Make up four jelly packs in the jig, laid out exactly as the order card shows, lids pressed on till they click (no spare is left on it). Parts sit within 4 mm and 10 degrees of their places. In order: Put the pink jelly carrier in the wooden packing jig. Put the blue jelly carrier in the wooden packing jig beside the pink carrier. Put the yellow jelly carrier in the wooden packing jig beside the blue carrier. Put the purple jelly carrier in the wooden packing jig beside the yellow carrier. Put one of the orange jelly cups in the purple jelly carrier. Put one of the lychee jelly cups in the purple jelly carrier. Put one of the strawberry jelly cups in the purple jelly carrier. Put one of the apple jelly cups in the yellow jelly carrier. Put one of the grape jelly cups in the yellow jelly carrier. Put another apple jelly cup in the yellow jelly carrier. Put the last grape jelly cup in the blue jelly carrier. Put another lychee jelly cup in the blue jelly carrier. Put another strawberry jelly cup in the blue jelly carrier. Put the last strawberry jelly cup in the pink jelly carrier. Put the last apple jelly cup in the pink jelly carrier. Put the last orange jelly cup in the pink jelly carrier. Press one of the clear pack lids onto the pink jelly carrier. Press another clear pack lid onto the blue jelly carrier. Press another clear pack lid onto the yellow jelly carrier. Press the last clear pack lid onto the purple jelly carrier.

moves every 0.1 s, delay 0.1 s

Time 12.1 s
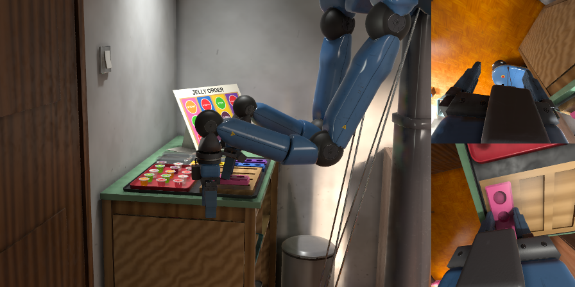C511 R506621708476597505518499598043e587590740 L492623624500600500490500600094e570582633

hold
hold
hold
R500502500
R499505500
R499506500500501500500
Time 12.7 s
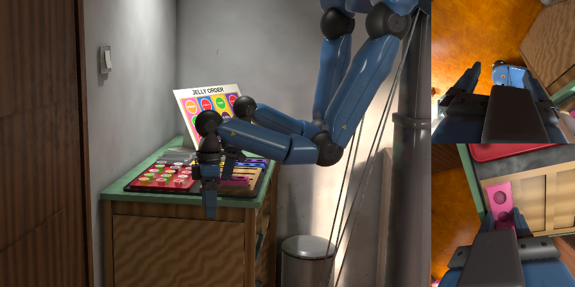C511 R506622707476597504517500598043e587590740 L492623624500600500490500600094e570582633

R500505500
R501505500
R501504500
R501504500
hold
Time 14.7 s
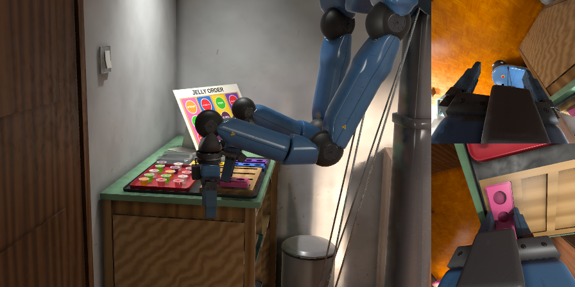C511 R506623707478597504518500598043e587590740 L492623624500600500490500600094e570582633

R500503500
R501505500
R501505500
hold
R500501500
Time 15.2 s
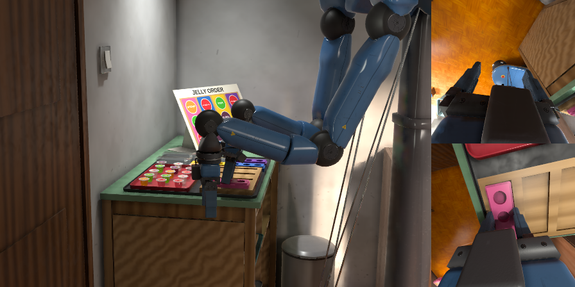C511 R506625707479598504518500598043e587590740 L492623624500600500490500600094e570582633

hold
hold
hold
R500499500500500500511
hold
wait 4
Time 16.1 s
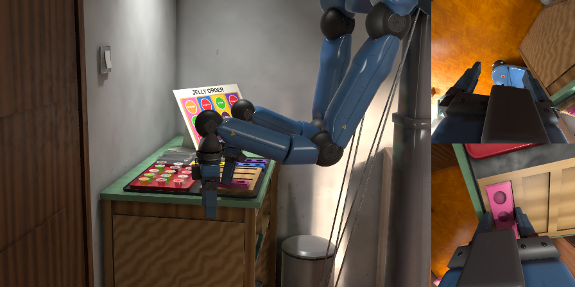C511 R506625707479598504518500598054e587590740 L492623624500600500490500600094e570582633

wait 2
R501495500
R501489503
R504486519
R509486536
R512491546
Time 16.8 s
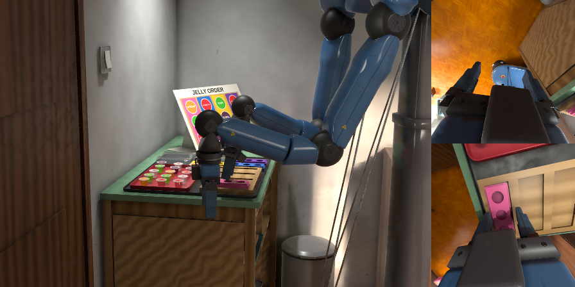C511 R506621711479598504518500598054e587590740 L492623624500600500490500600094e570582633

R512497549
R512500550501500501500
R512500550
R512500550
R512500549
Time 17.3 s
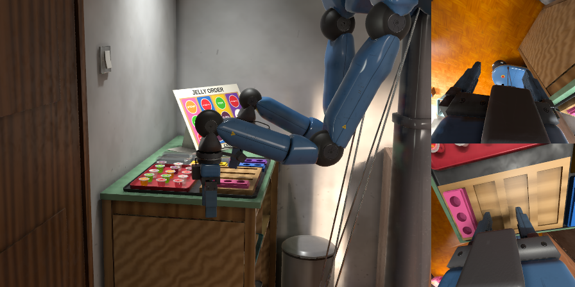C511 R513618738478597503518501598054e600590745 L493623624500600500490500600094e570582633

R511500550501500501500
R512501550
R512500550
R512501550
R510504546
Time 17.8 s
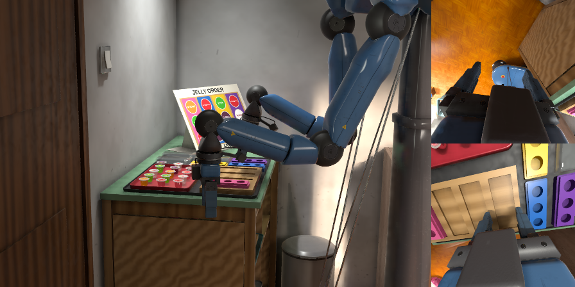C511 R520618765477597503518501598054e606590743 L493623624500600500490500600094e570582633

R509507539
R506509527501500501500
R503510515
R501506506
R501502502
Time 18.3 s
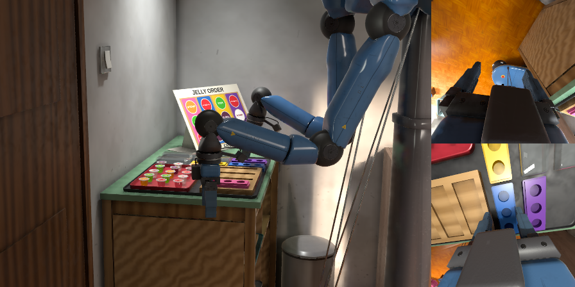C511 R524622783476597504518501598054e604590741 L492623624500600500490500600094e570582633

hold
R500500500
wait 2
R500505501
R500511502500500500495
R500513502
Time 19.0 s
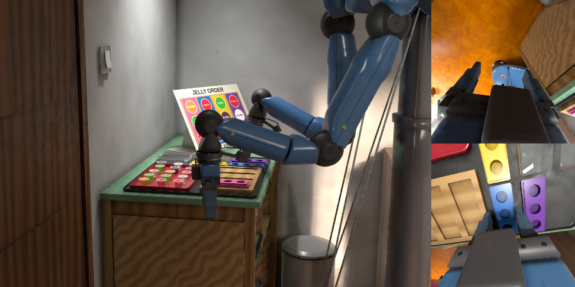C511 R525624784476597504518500598054e604590741 L492623624500600500490500600094e570582633

R500513501
R500508500
hold
hold
R500499500500500500460
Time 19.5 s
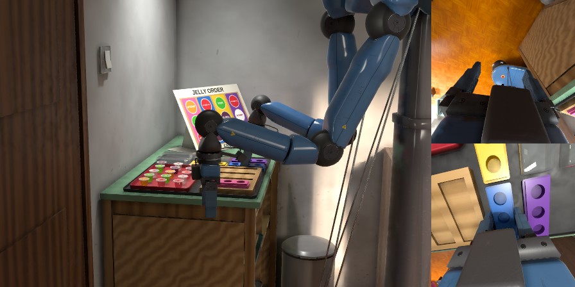C511 R524629784476597504518500598049e605590741 L492623624500600500490500600094e570582633

R500500500500500500460
R500500500500500500490
R501500500500500500490
R500500500500500500490
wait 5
R500483500
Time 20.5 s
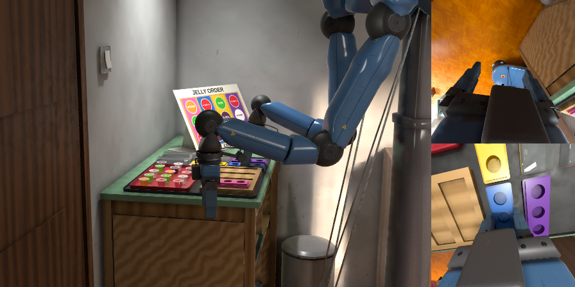C511 R524629784476597504518500598043e605590741 L493623624500600500490500600094e570582633

R500469496
R495475479
R489488461
R487495451
R486499449
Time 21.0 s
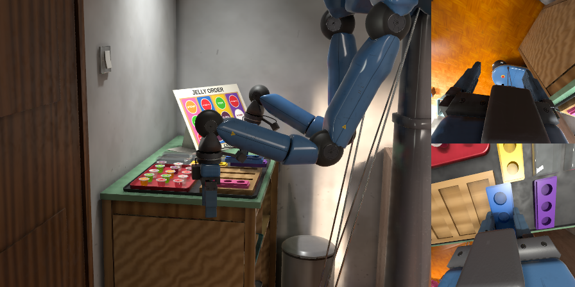C511 R521619772476597505518500598043e604590742 L493623624500600500490500600094e570582633

R486500449
R486500449
R486500448
R486501449
R487502452
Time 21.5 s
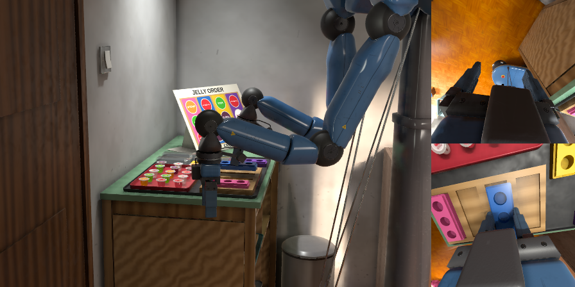C511 R513619744476597505518499598043e603590745 L492623624500600500490500600094e570582633

R489502457
R492504469
R495505481
R498503492
R499501498500500500500
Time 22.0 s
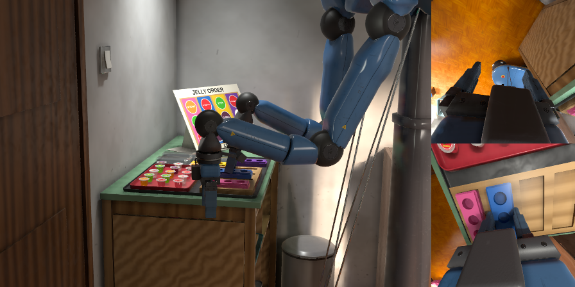C511 R509621726476597504518500598043e595590744 L492623624500600500490500600094e570582633

hold
hold
hold
R500503500
R501506500
R501506500
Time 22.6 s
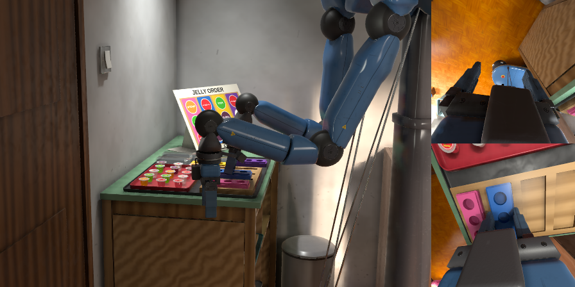C511 R508622726476597505518500598043e595590744 L492623624500600500490500600094e570582633

R500504500
R500504500
R500505500
hold
hold
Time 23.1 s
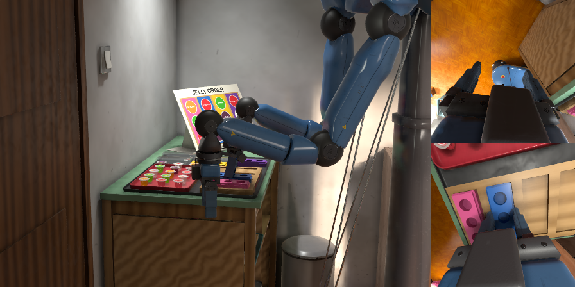C511 R508625726476597505518500598043e596590745 L492623624500600500490500600094e570582633

hold
hold
hold
R500500500500500500511
hold
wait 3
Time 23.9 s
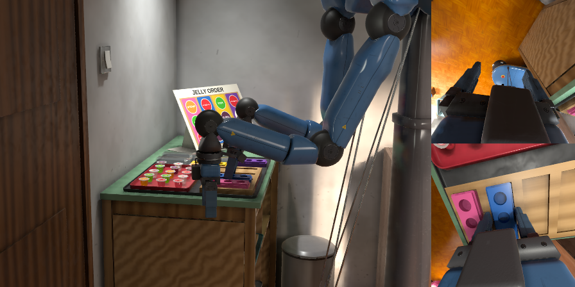C511 R508625726476597504518500598054e596590745 L492623624500600500490500600094e570582633

hold
R501494500
R500488503
R494486519
R488486536
R486491544
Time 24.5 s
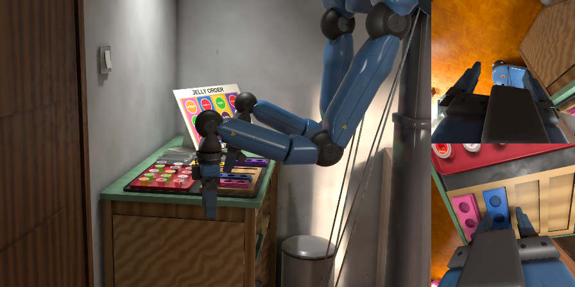C511 R507620732476597504518500598054e595590744 L493623624500600500490500600094e570582633

R486497547
R485500549
R485500549
R485499548
R485500548
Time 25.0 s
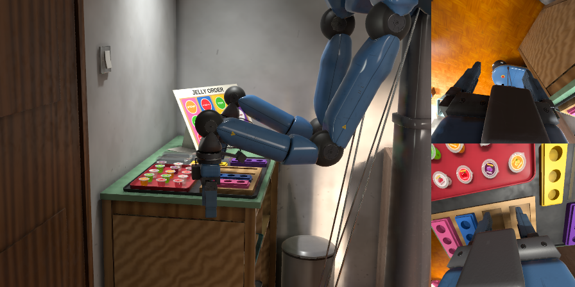C511 R499618759476597504518500598054e588590746 L492623624500600500490500600094e570582633

R485500549
R485500548
R486503544
R488507538
R492509526
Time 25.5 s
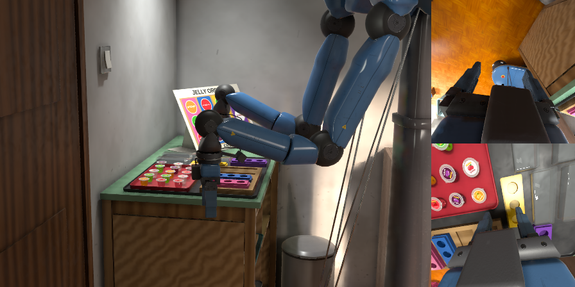C511 R491620784476597504518500598054e576588753 L492623624500600500490500600094e570582633

R496509514
R499506505
hold
hold
hold
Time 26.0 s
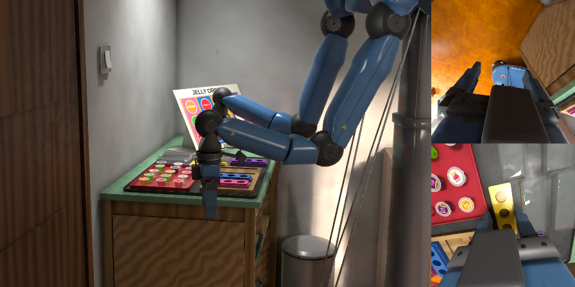C511 R489623790476597504518500598054e574587756 L493623624500600500490500600094e570582633

hold
R500505500
R500511501500500500495
R500513501
R500513500
R500508500
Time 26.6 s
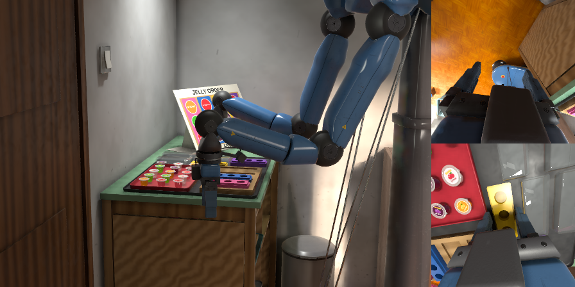C511 R489627790477597504518500598052e574587756 L492623624500600500490500600094e570582633

hold
hold
R500499500500500500460
R500499500500500500460
R500499500500500500490
